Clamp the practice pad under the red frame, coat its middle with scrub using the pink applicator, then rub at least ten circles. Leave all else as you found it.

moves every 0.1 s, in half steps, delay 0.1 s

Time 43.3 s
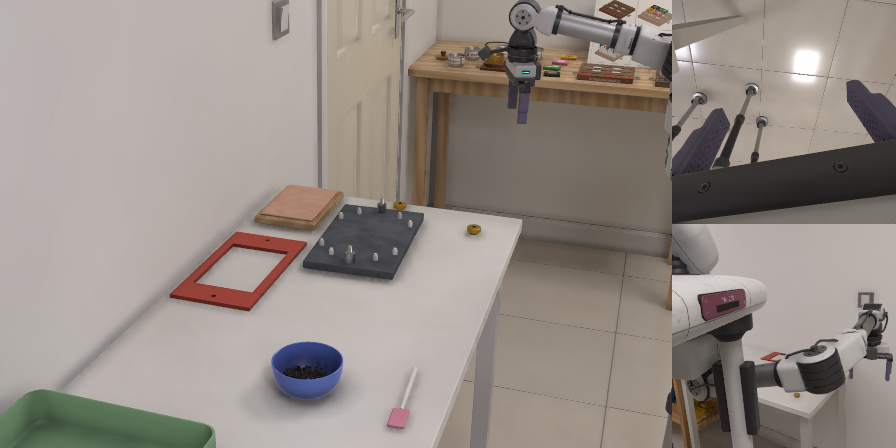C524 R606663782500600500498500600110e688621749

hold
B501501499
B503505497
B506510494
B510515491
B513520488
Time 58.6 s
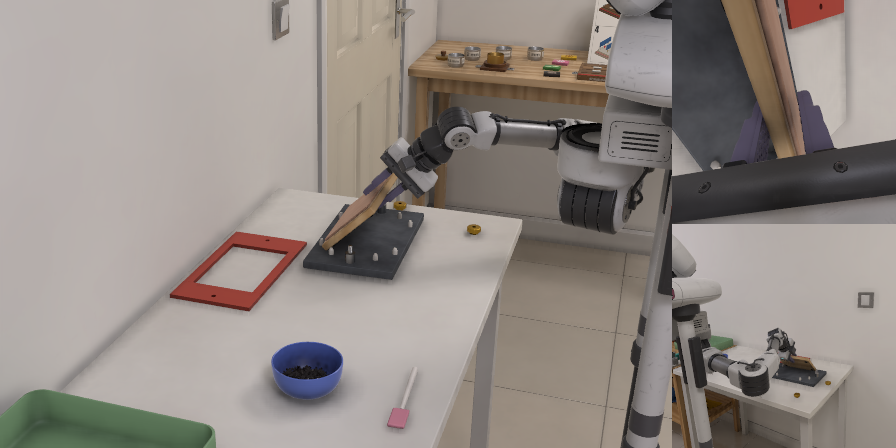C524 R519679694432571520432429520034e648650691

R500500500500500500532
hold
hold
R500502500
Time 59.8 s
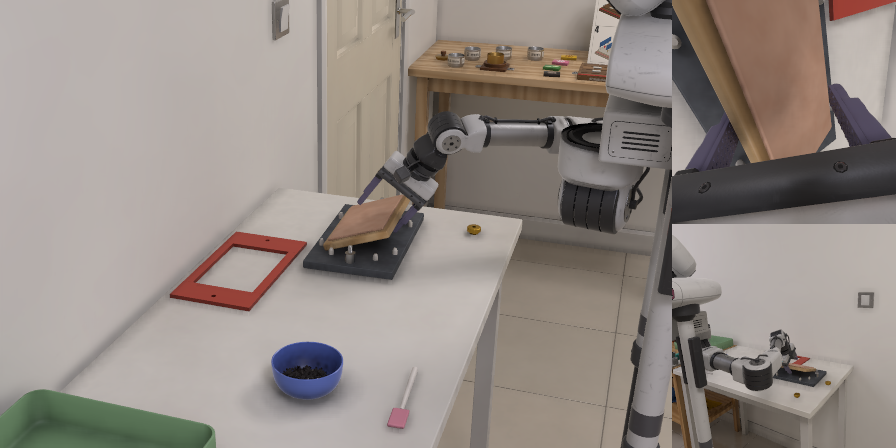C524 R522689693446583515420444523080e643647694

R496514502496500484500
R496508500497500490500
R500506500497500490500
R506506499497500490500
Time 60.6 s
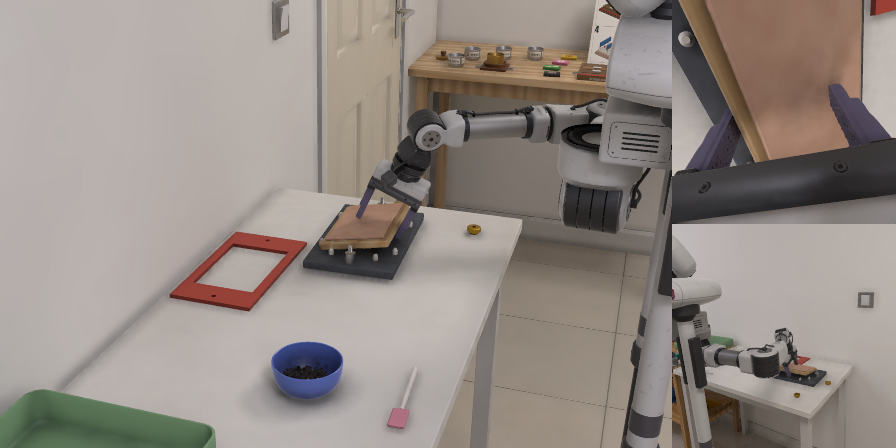C524 R523694693463592511411461525080e635641697

R516494496
R518488495499500498503
R515470494500500496500
R511452494499500494500
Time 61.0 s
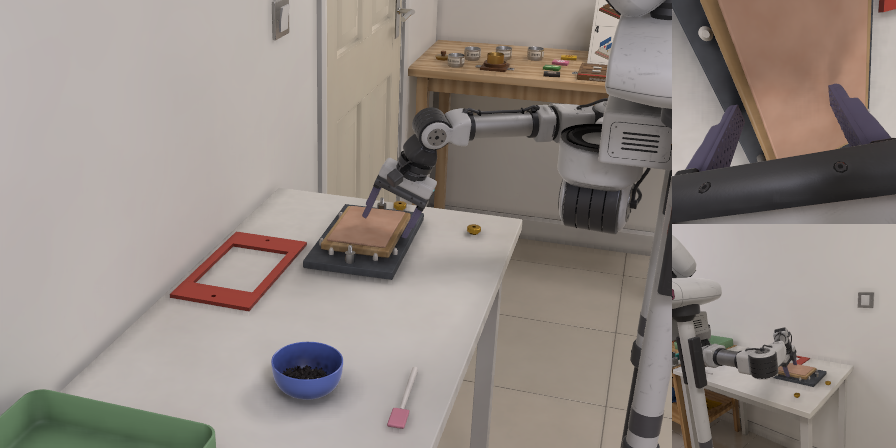C524 R527693692464593510411462526080e638640696

R507432496496500488500e485450501
R507418496495500487500e479438500
R504424495496500488500e478442498
R504442495497500490500
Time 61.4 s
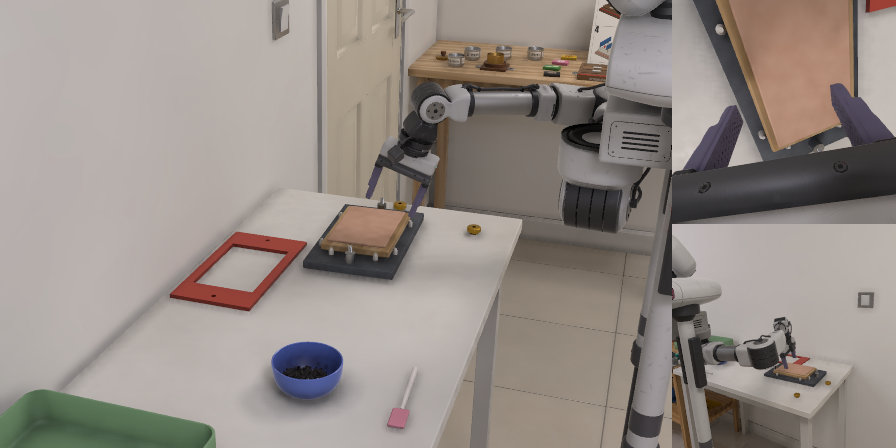C524 R528680691470595509409469526083e635631696

R502468499
R500488500
hold
hold
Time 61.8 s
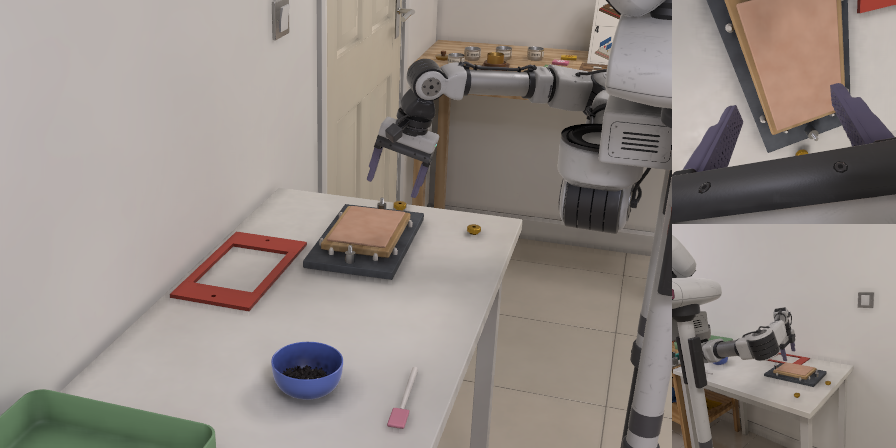C524 R529672691475596508407474527083e633625696

hold
hold
R501502502
R501504502
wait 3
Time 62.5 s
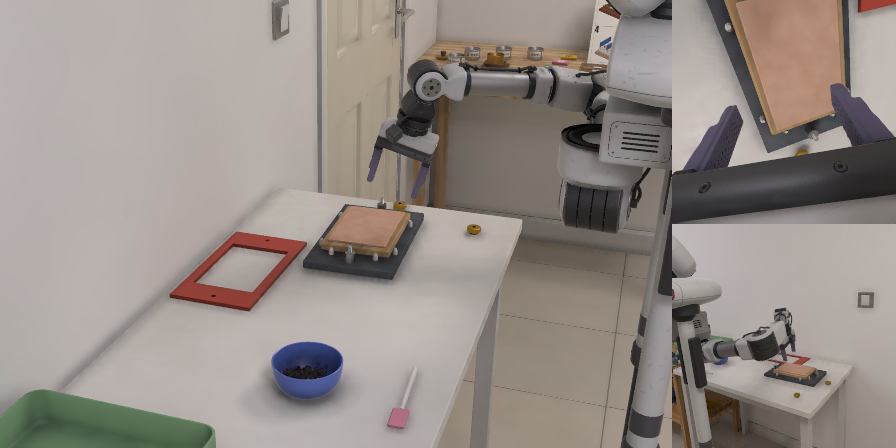C524 R529672691475596508407474527083e633626696

R480502492499500498500
R456504485497500495500
R431508476498502492500
R412510470498502492500e391482512
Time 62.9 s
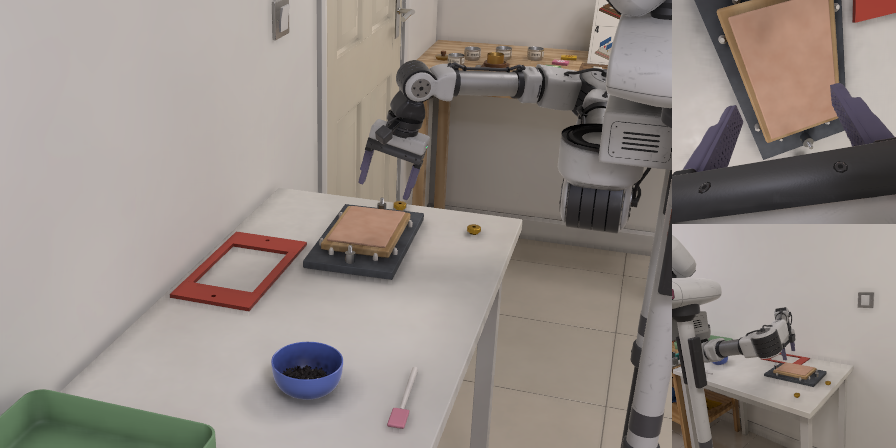C524 R523673689477597506407476527083e628625697

R399510463497502490500e377482506
R393510460497502490500e368488498
R390512459497502490500e366498490
R391512460497502490500e370504481
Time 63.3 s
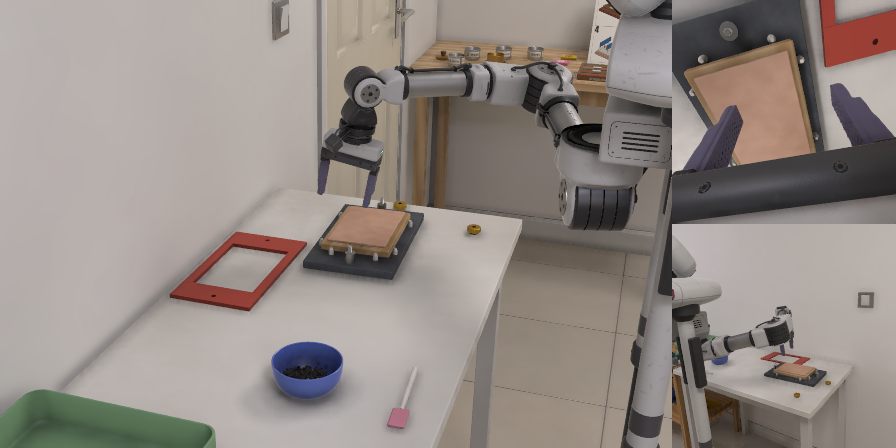C524 R502675681484599505406484529083e603622698

R391512460497502490500e370502469
R391512460497502490500e372506459
R391510460497502490500e376510450
R392512462495502491500e381514441
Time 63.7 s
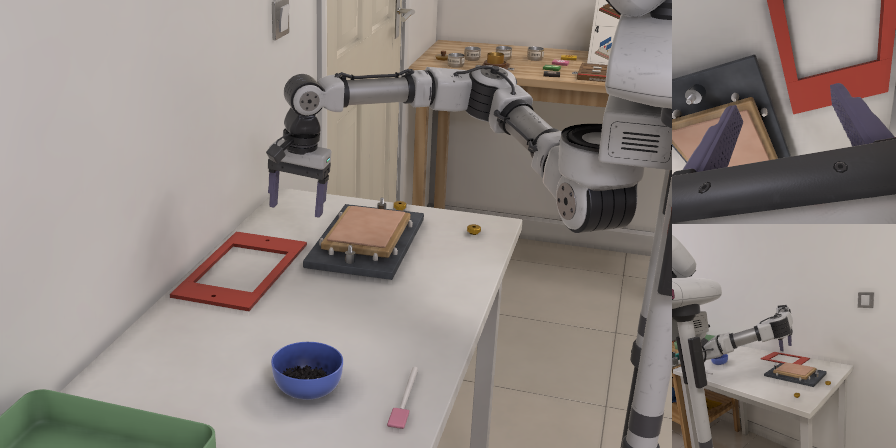C524 R479678673493600503405492531083e575623692

R400512465496502493500
R412510470498500492500
R433506476499500494500
R456506485
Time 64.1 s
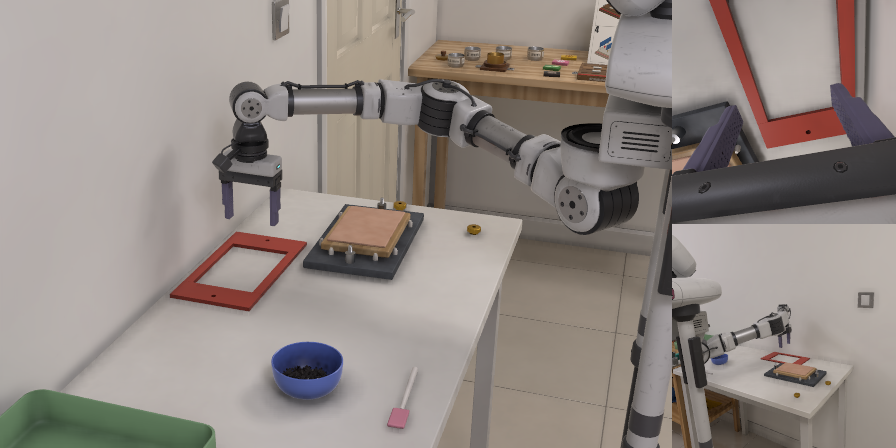C524 R459680666500600500405500532083e551626679

R478504493
R493500499500500500500
hold
hold
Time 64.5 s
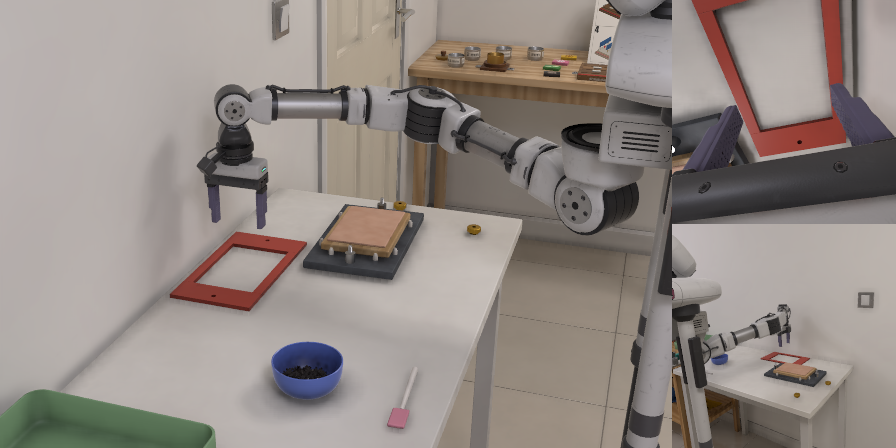C524 R455680664501600500405501532083e544628673

R501526502
R502554504e505520509
R504576503
R504578503
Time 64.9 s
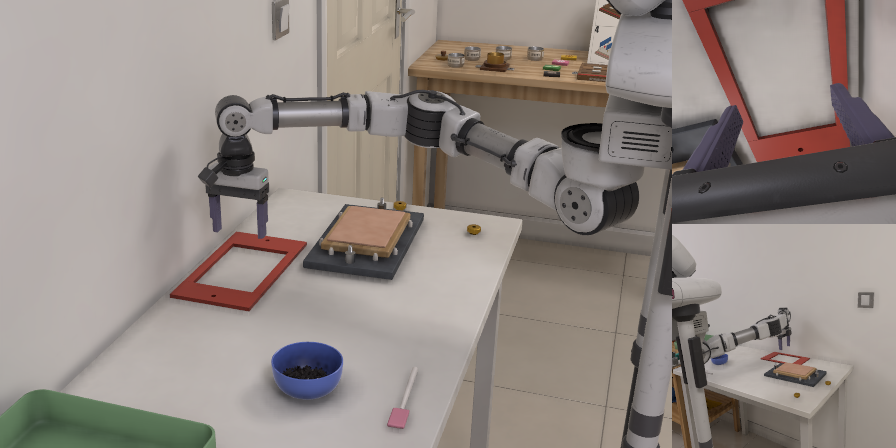C524 R455688665500600500405500532083e545630674

R503568501501500502500
R501552502501500502527
R500542500
R500536500e500510500
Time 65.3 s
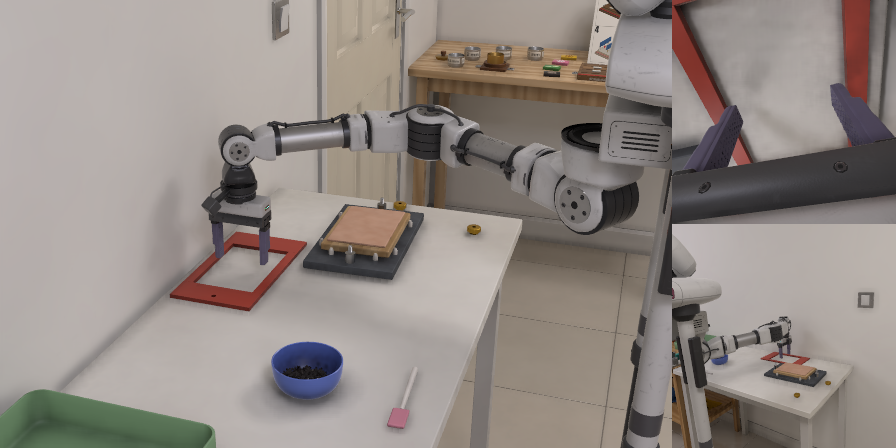C524 R456701665500600500405500532083e546637676

R500524500e500506500
hold
hold
hold
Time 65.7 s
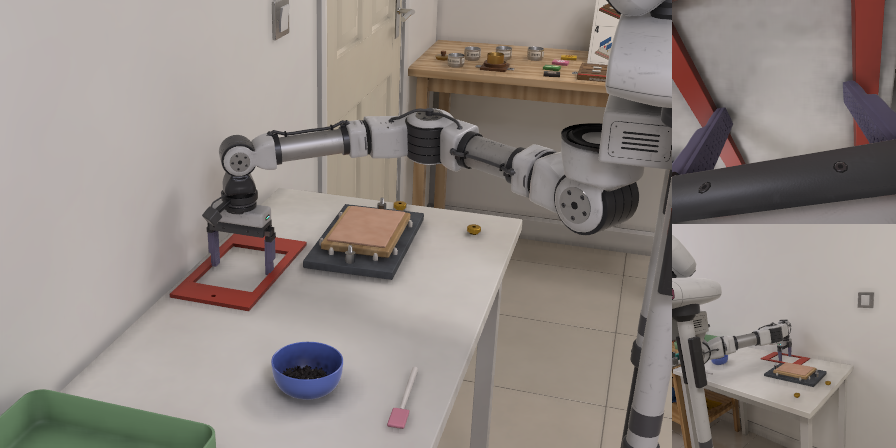C524 R456705665500600500405500532105e545639676

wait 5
R499498498
hold
hold
hold
R500470500
R500442500
R503424501
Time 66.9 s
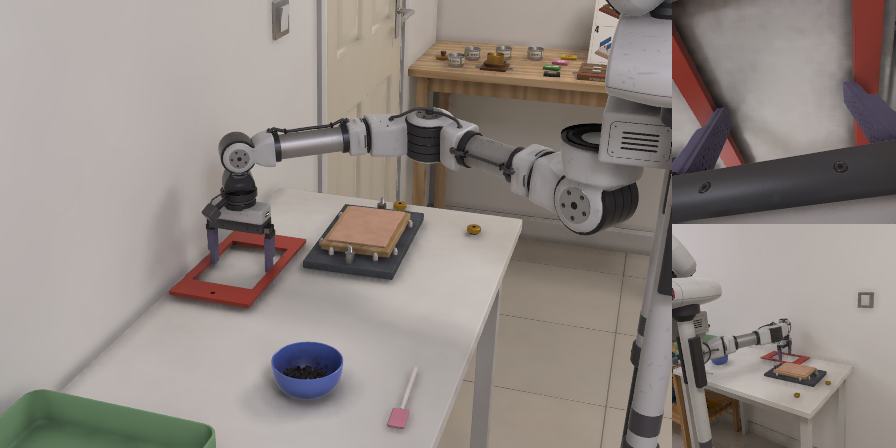C524 R455701664500600500405500532105e545638676

R505424502e506456499
R519428510
R541438521
R568460534
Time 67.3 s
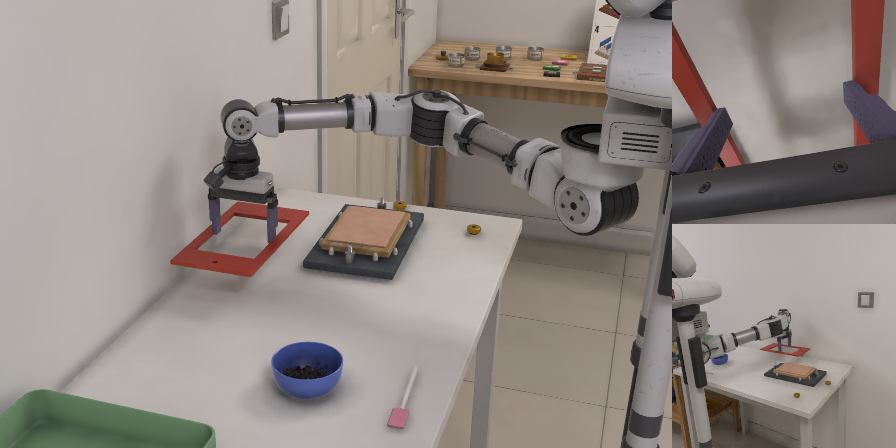C524 R458686666500600500405499532105e547630676

R589478544500498500500
R600490549e598486561
R601492550499498498500e601486553
R601492550499498498500e599490545
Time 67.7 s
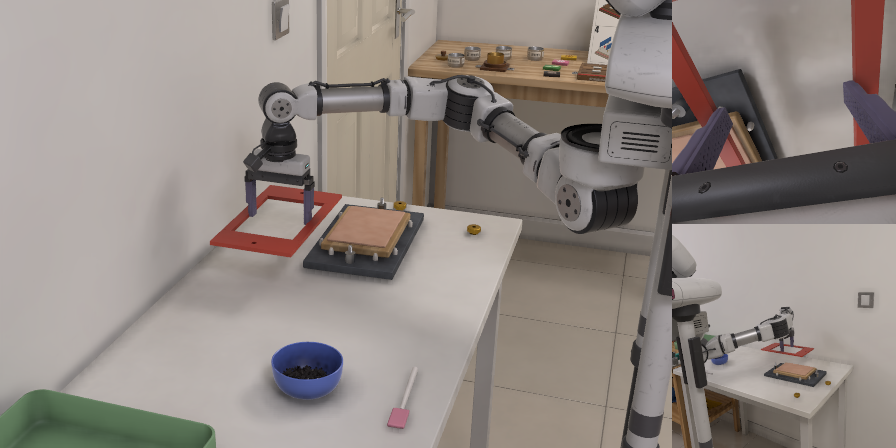C524 R477682675499600501405499531105e564626688

R601494550e604488538
R601492550500498500500
R600492549
R598492548499498498500
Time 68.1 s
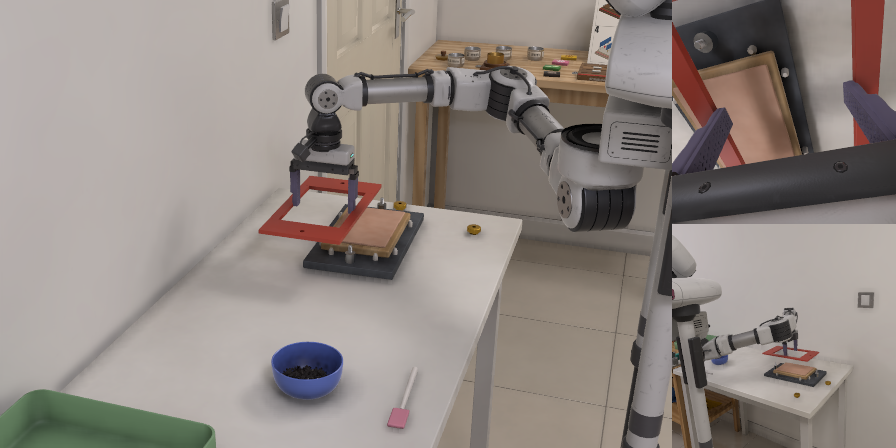C524 R498680685499600501404499529105e585624696

R591494544499498498500e590496511
R573494536e575494505
R552496525e553496501
R526498511
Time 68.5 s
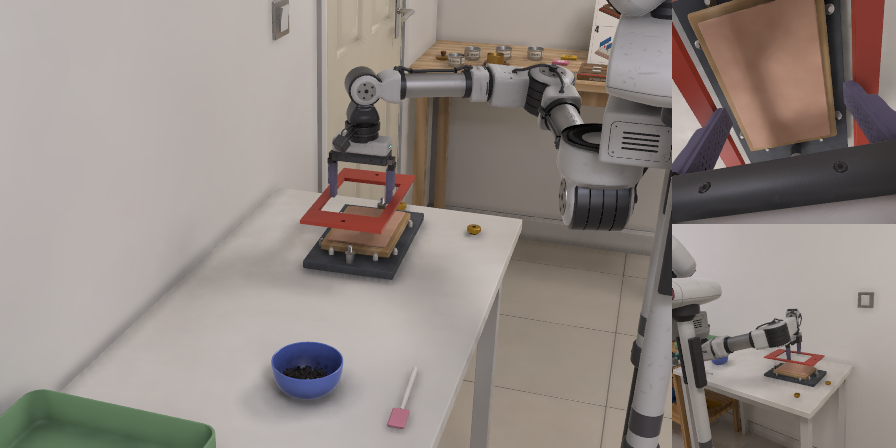C524 R515679694499600500404499528105e604624699

hold
R500498500
hold
R500502500
R501518502500498500500
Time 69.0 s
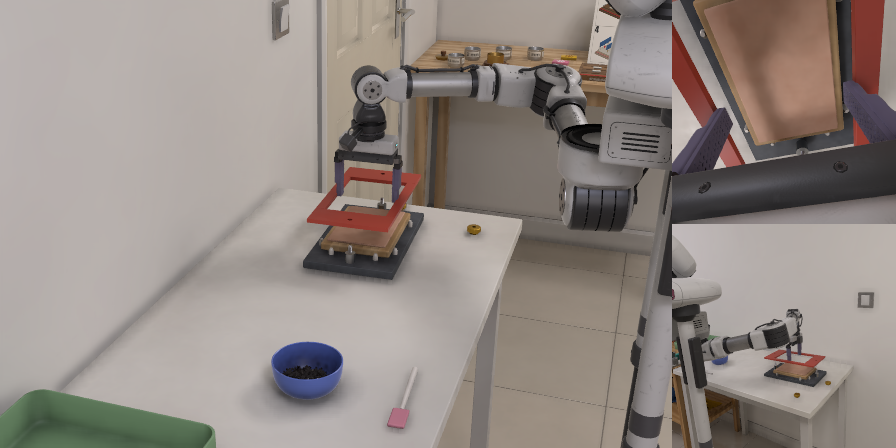C524 R517679695500600500404500528105e608624699

R501536502
R501544502
R501540502501500502500
R501530502e505508502
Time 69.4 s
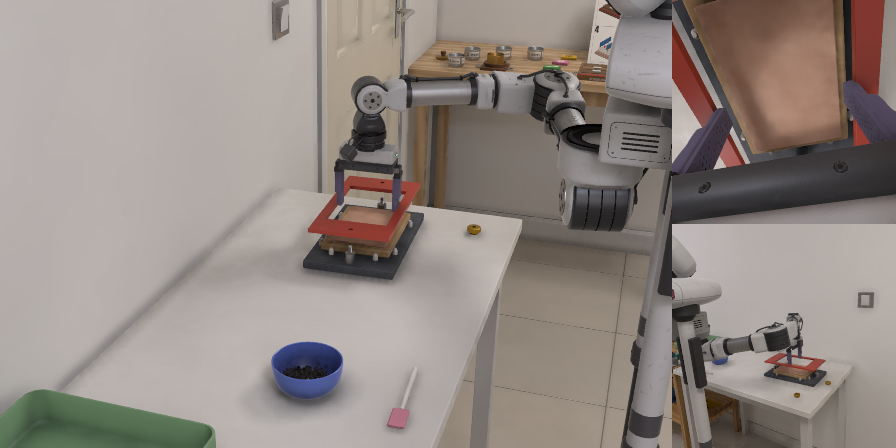C524 R517686695500600500404500527105e608627700

R501522502
R501514502
R500508504
R497502504
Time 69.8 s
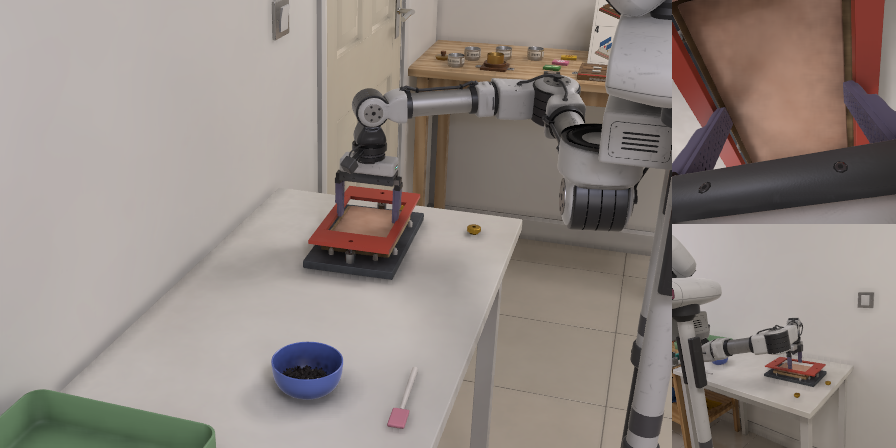C524 R517691695499600500404499527105e608629700

R496500500
R496500497
R499500494
R502502495
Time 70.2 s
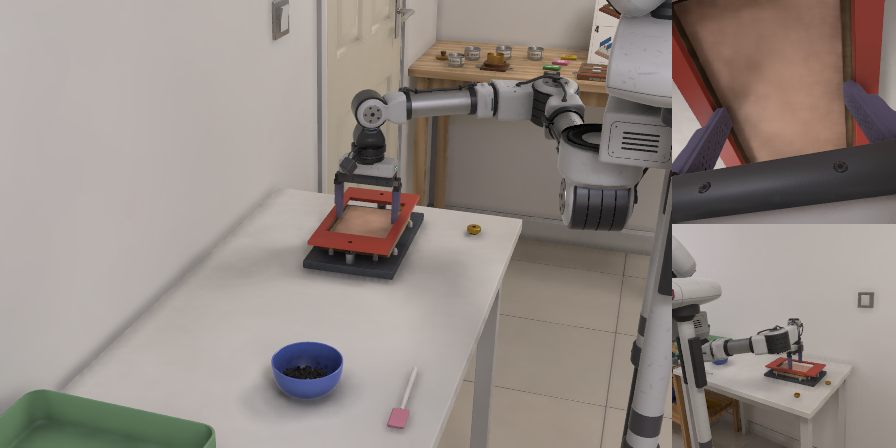C524 R517691695499600500404499528105e608630700

R505502497
R506500499
R504498503
R502498504
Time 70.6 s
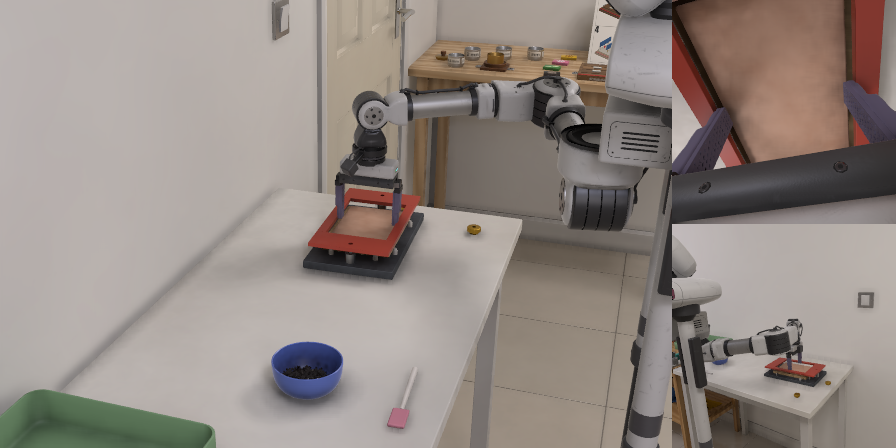C524 R517692695499600501404499528105e608630700

R500500504
R498502501
R499504498
hold
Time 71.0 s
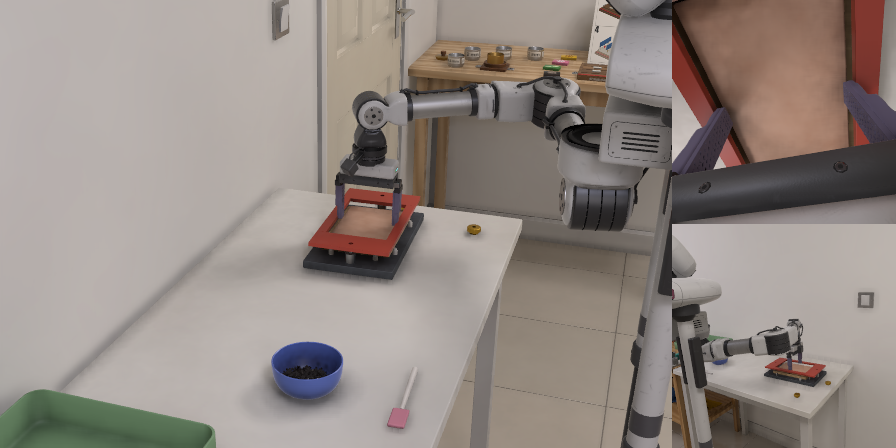C524 R517692695499600500404499528105e608630700

hold
hold
R500502500
R500506500500500500490
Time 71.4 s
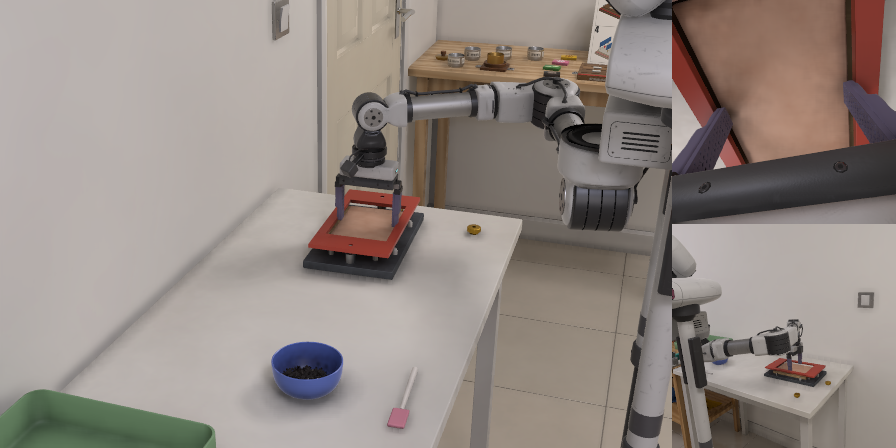C524 R517693695499600500404499527105e608630700

R500504500500500500490
R500500500500500500490
hold
R500498500500500500490
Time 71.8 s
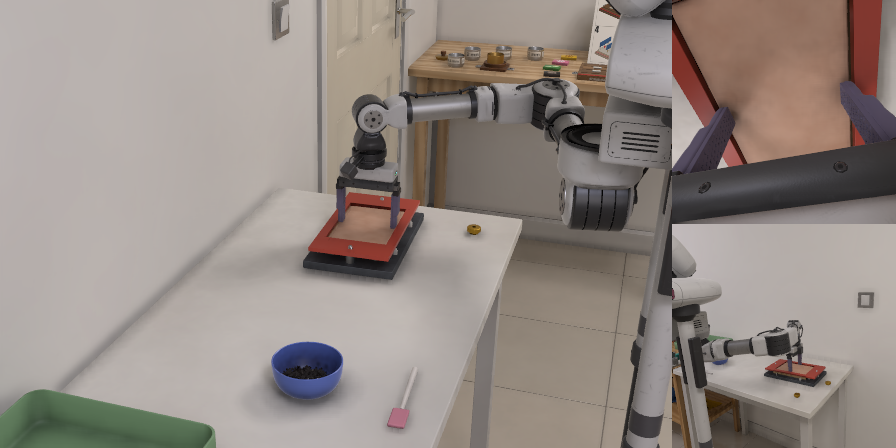C524 R517694695499600500404499527095e608631700

R500500500500500500496
hold
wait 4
R500470500
R503442505499498498460e504470495
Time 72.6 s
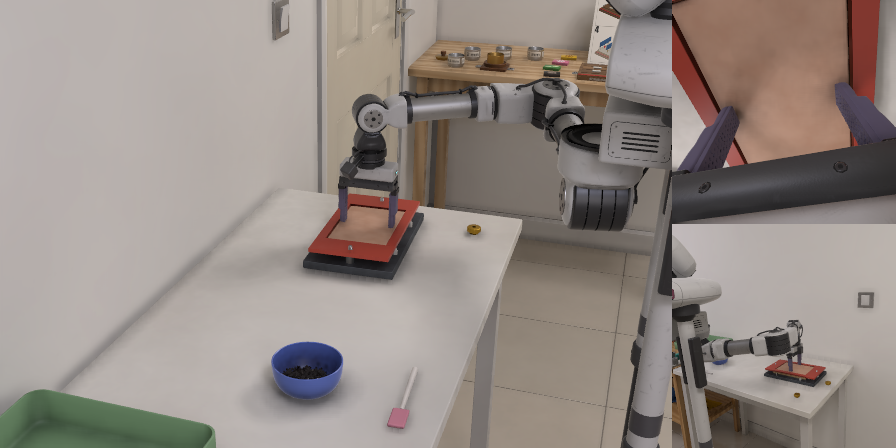C524 R517694695499600500404499527091e608631700

R515440533499488498460e509472495
R526458563499478498460e523486497
R538482593499468498500e531504499
R545502610500462500466e532514501
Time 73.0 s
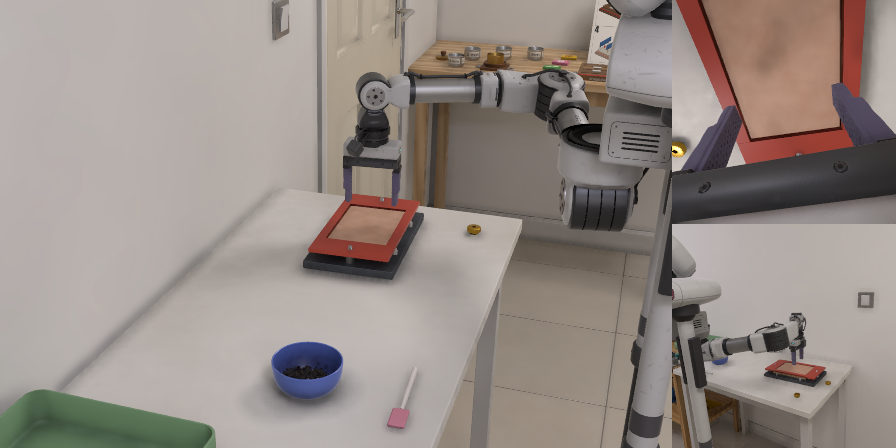C524 R520683702500600500402500520078e611626699

R548512617500460500500e526518502
R548514617500460500500e519516501
R546512609500462500500e510514502
R542512600502466499500e507516501
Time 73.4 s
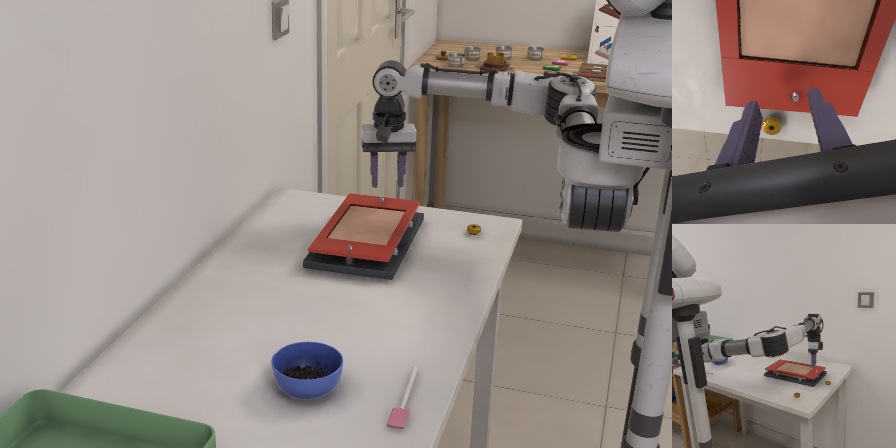C524 R530684725500600499400500492044e616630700

R532508578503474501500e501512502
R521506552500480500500e497504499
R511504526e497500499
R503500510502496499500e500502500
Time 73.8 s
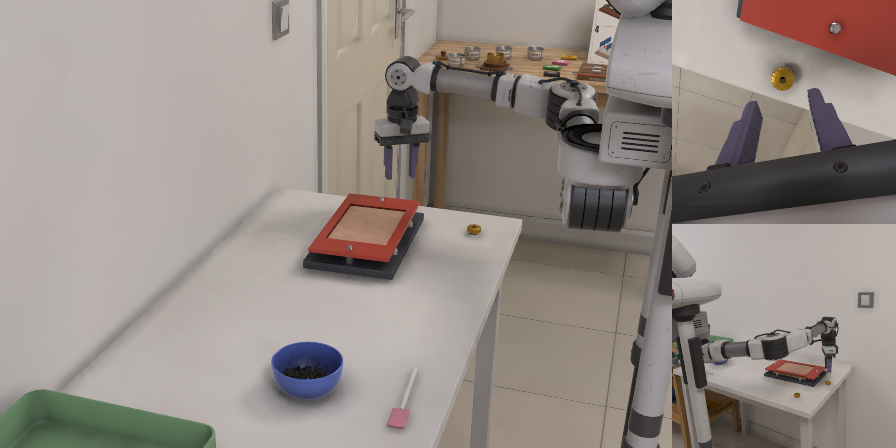C524 R537686742500600499404500472044e616632700

hold
hold
hold
hold
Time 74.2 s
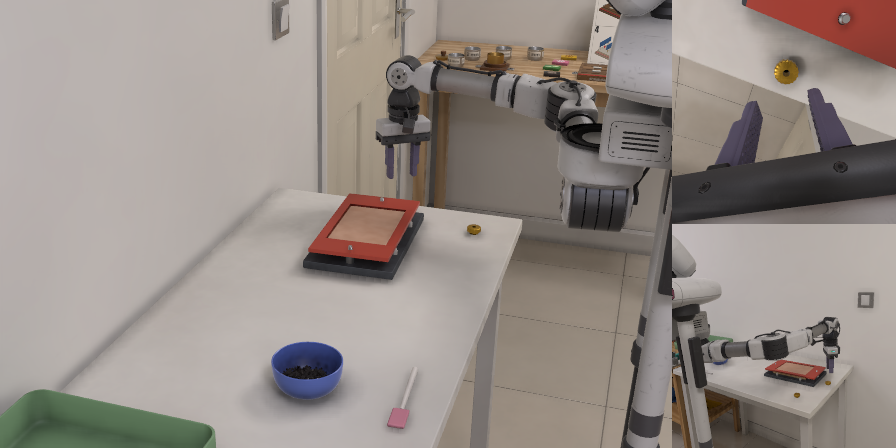C524 R537686743500600500405500470044e616632700

R497528495
R497558490
R497568490e505532502
R496558493501500502500e507526501
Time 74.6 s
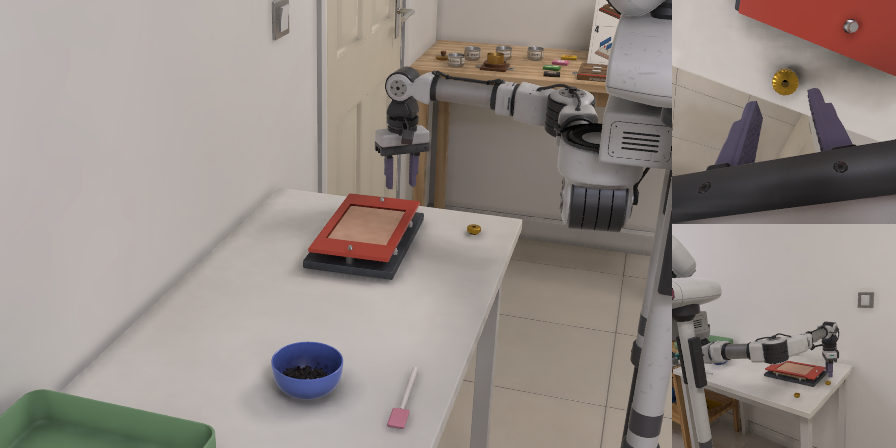C524 R537694742500600500405500470044e616636700

R498548496e501520502
R499542498
R500526500
R500508500
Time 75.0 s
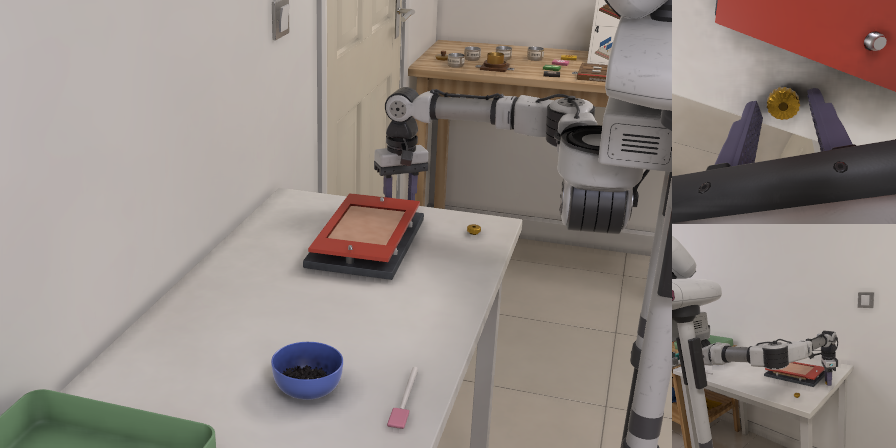C524 R536704741500600500405500470044e617640700

hold
R500500500500500500460
R500500500500500500460
R500500500500500500460
hold
R500500500500500500460
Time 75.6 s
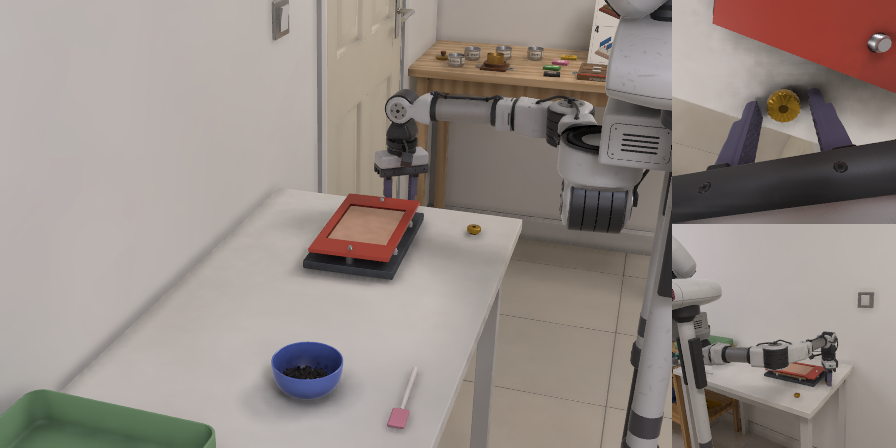C524 R536704741500600500405500470042e617641700

R499500498500500500471
hold
hold
hold
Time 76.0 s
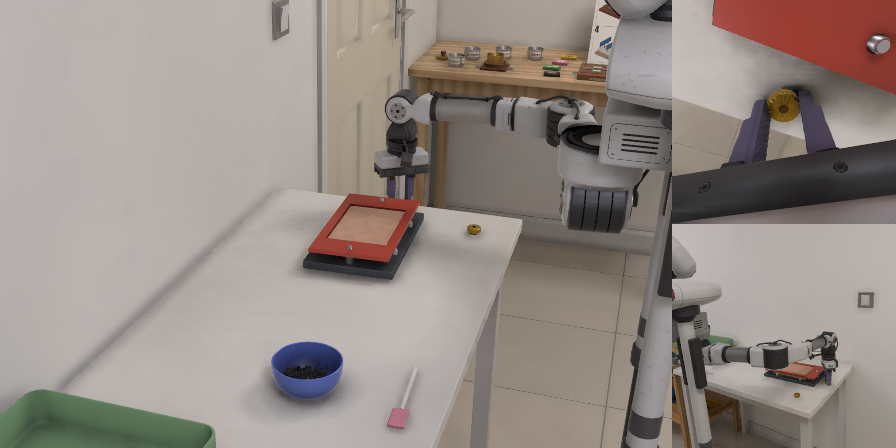C524 R536704741500600500405500470028e617641700

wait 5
R500470500
R500440500
R496418493e501460497
R493418483500494500500e496454497
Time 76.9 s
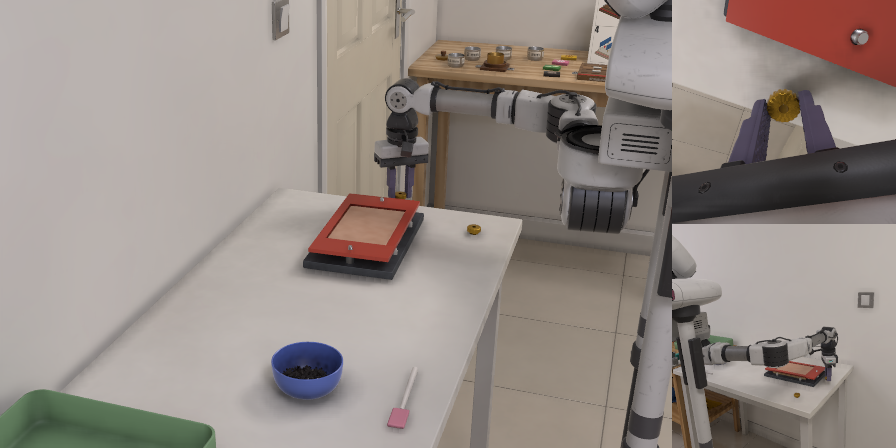C524 R536696741500600500405500470028e617639700

R488434468500466500500e496462497
R482458453499436498500e496482497
R476478442500420500500e496492500
R474490439500420500500e500500500
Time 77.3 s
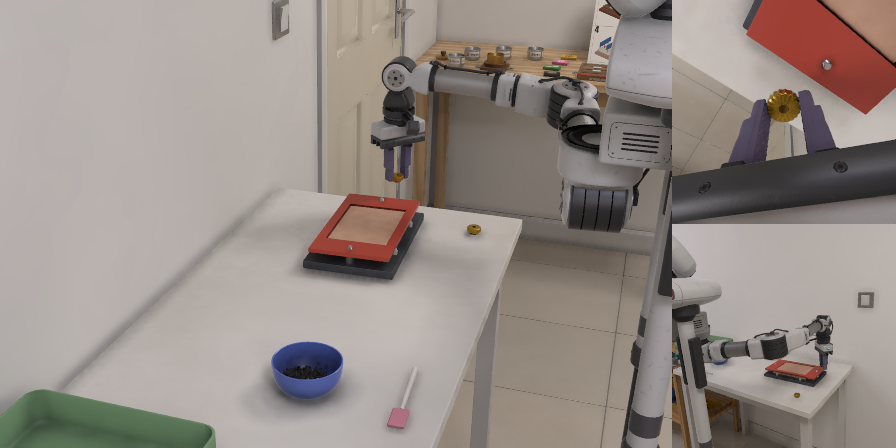C524 R533684734500600500418500443028e617631700

R480496449500436500500e498502501
R486498465498456501500e498504501
R492500481498476501500
hold
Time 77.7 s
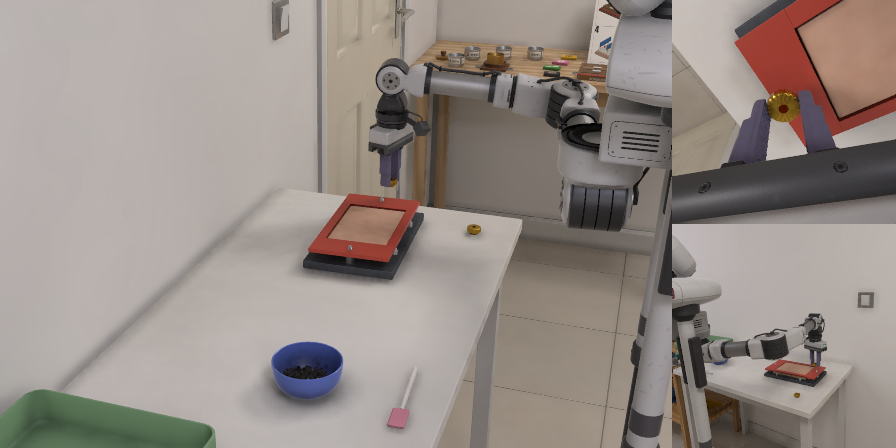C524 R529683724499600500448500414028e617631700

hold
hold
R489518506
R478534509501500497500
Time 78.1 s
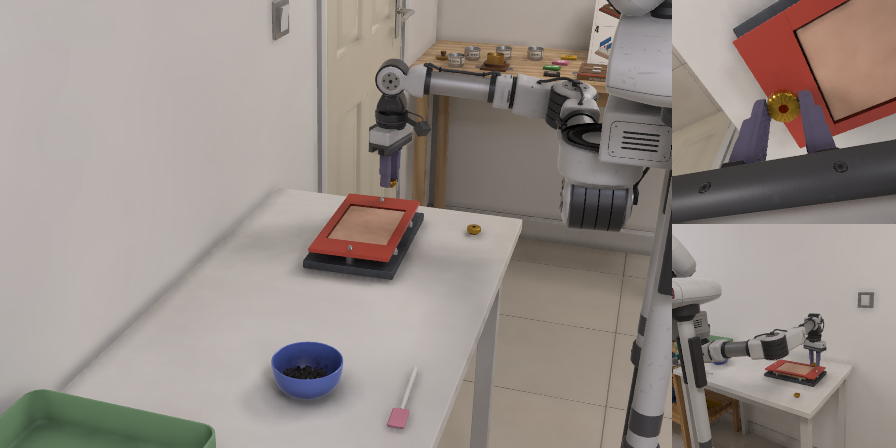C524 R529683724499600500450500414028e617632700

R480536509
R488528507
R497522504
R498518501500508500500
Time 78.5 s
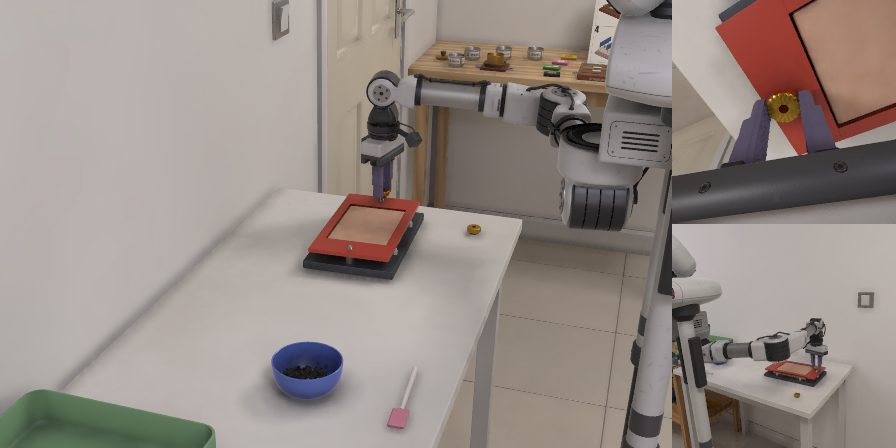C524 R526690726501600500450500413028e612635701

R500512500500548500500e500500500
R500510500500592500500e502494499
R500508500500616500500e502492499
R500508500501622502500e500492500
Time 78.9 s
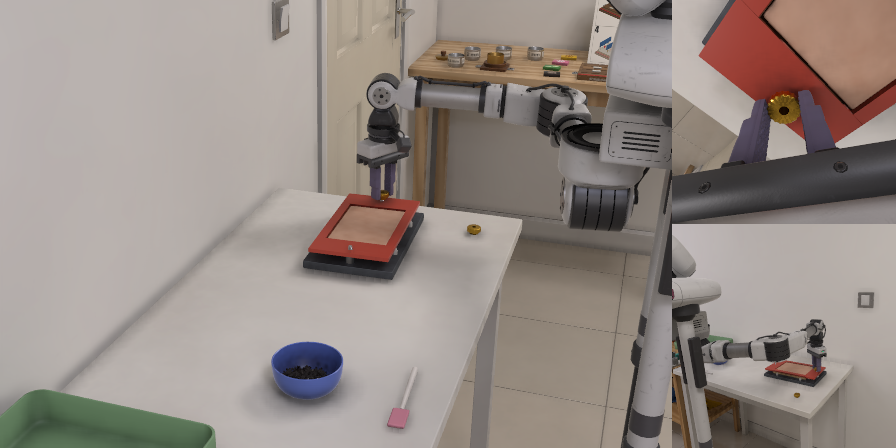C524 R526691726501600500418500442028e612635701

R500508500501622502500e500494500
R500508500500622500500e502496499
R502508499500622500500e500496500
R502508499500622500500e502494499
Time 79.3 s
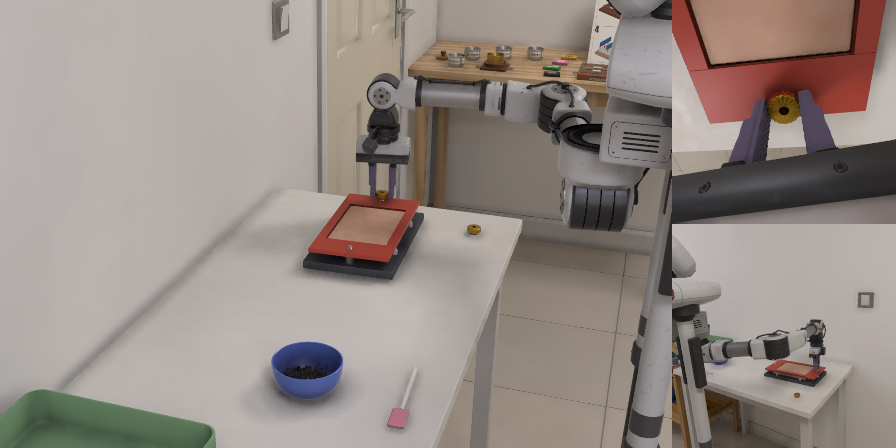C524 R526691726500600500403500526028e612633700

R502508499500622500500e502494499
R502508499500622500500e502494499
R502508499500622500500e502494499
R503508496500622500500e502494499
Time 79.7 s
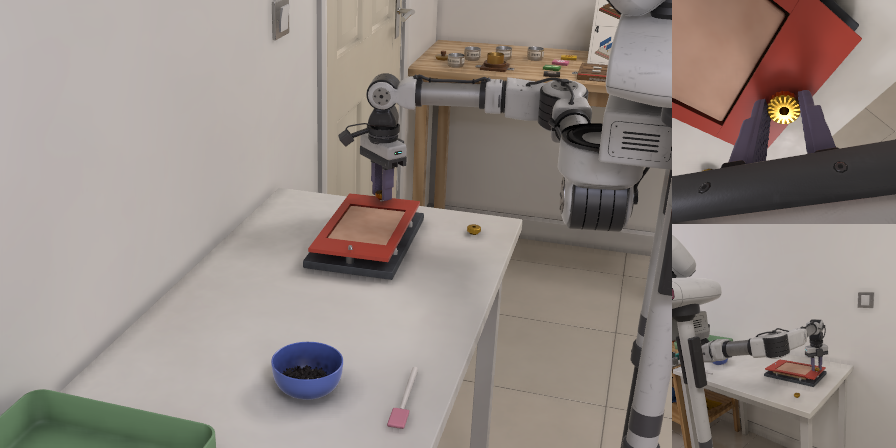C524 R526691726500600501457500590028e612632700

R503508496500622500500e504490498
R503508496500620500500e504490498
R503508496500620500500e499488498
R502508495500622500500e499488498
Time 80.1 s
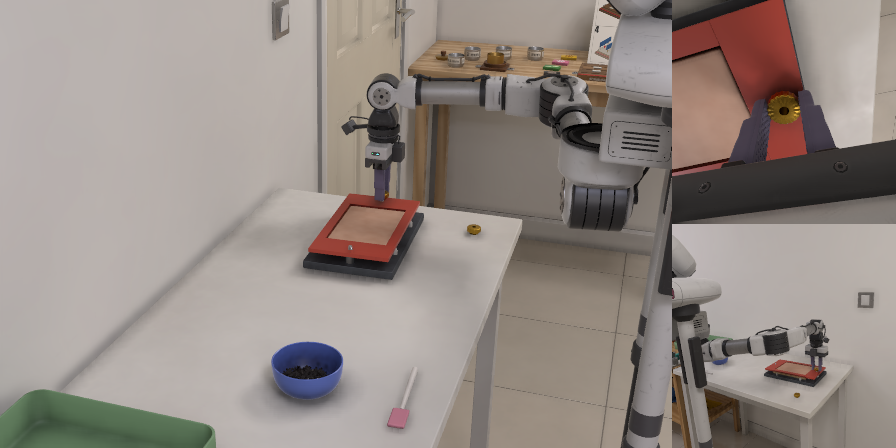C524 R526691726500600501541499591028e612629700

R502508495498622501500e499488498
R500508496498622501500e499488498
R500506496498622501500e495486498
R500506496498622501500
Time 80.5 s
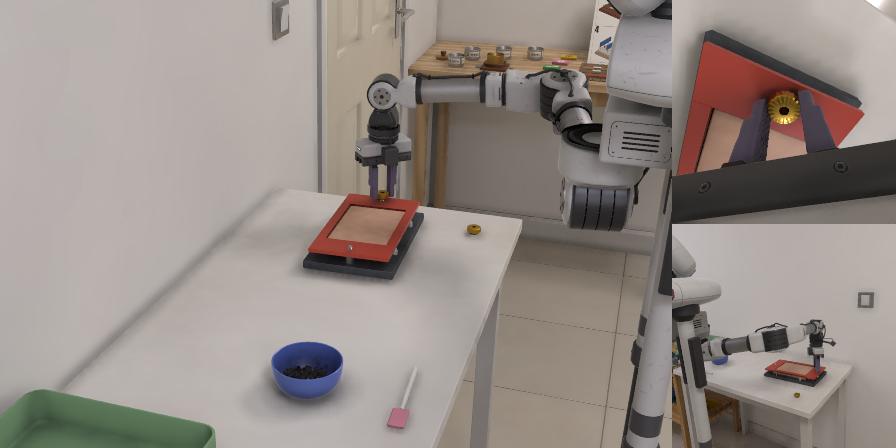C524 R526691726500600501596500527028e612626699

R498506496498620501500e496488497
R498506496498620501500
R498506496500622500500e495482496
R498506496500622500500
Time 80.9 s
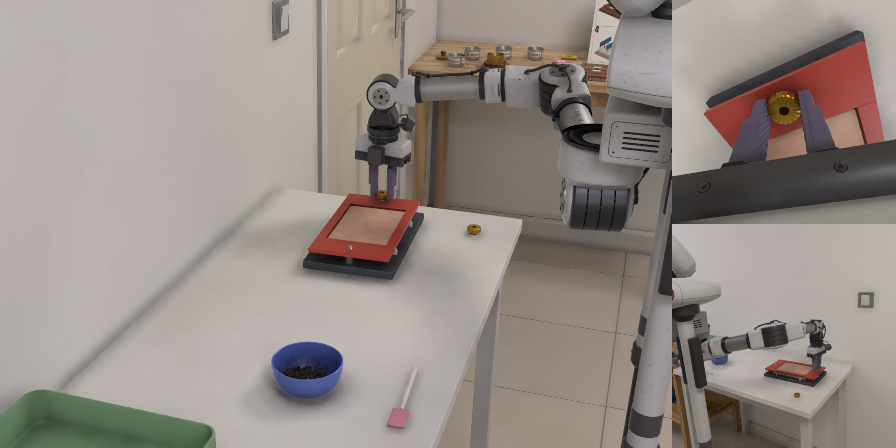C524 R526691726501600500583500444028e611623699

R496506497499622503500e495482496
R496506497501614502500
R496506497501572502500
R496506497501528502500
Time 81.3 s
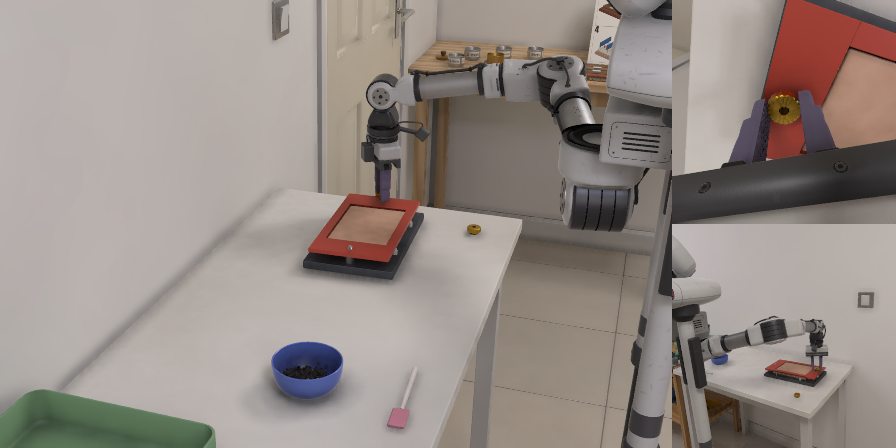C524 R526692726501600500516500401028e610619698

hold
hold
R496506497498500501510
hold
hold
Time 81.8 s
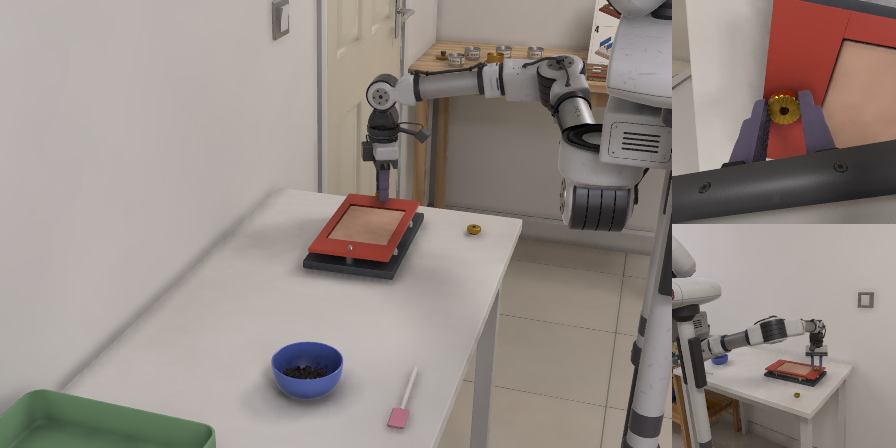C524 R526692726501600500511500401028e610619698

hold
R501498502501492502500
R503496501500452500500e504500500
R503496501500408500500
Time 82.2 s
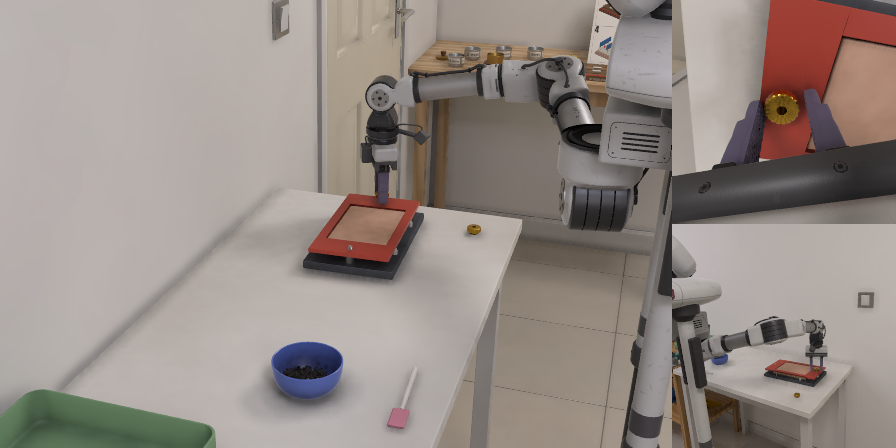C524 R525692725500600500513500401038e610620698

R503498501500386500500e505514504
R503500501500382500500
R500500500500380500500
R500502500499380498500e502518504
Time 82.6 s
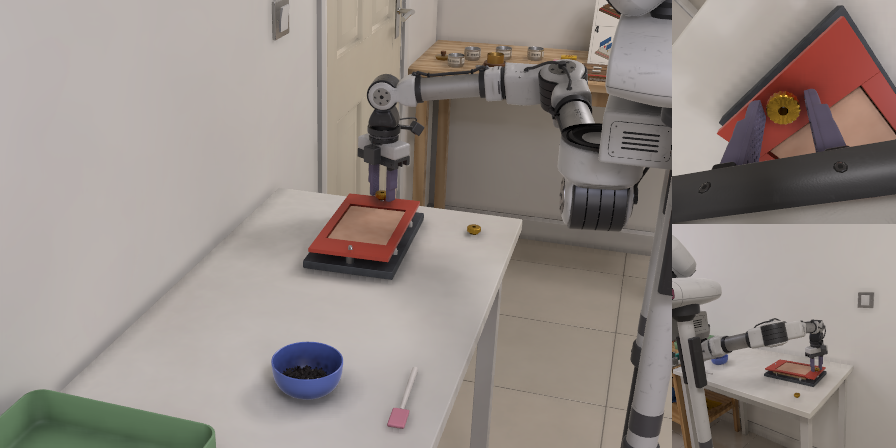C524 R526692726500600500577500436038e612622698

R500500500500380500500
R500500500500380500500e499512503
R500500500500380500500
R500500500500380500500e499512503
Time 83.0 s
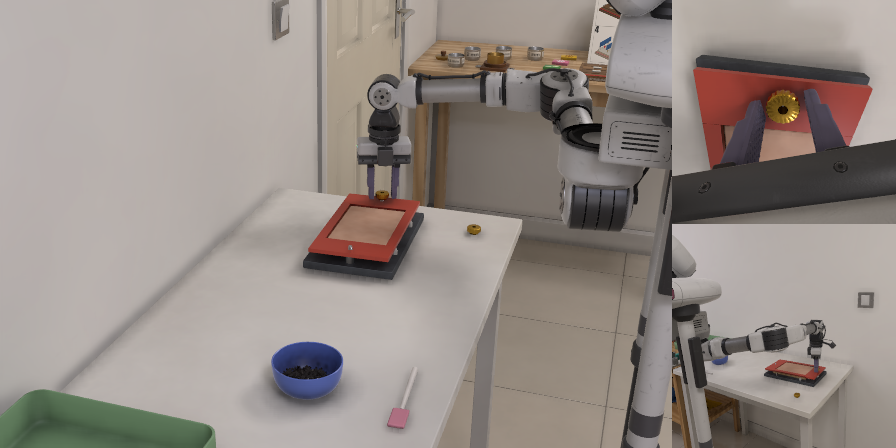C524 R526692725500600500599500517038e612626699

R500500500499378498500
R500500500499378498500e501514502
R500502500500380500500
R500500500500380500500e501512502
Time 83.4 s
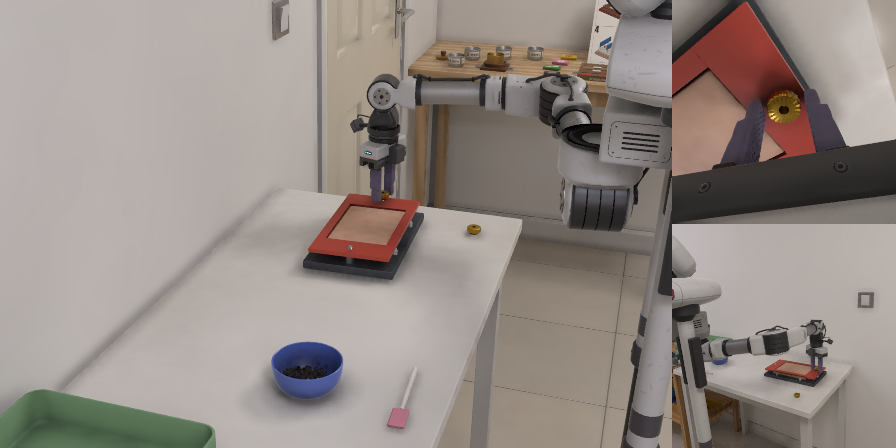C524 R526692726500600500550500587038e612629700

R500500500500380500500e503508501
R500500500500380500500
R500502500500380500500e498506501
R500502500500380500500
